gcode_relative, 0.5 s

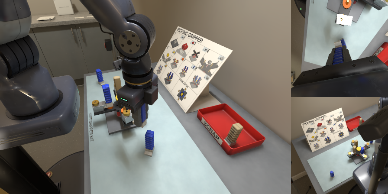R 366 -185 161, 0 0 -100, 77 64 0, 21. Base. Camera 293 -478 466, 23 76 -61, 95 -31 -3

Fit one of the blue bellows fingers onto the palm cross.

G91 G1 X-11.6 Y51.6 Z19.2 A-0.4 B0.0 C56.6 S19.9
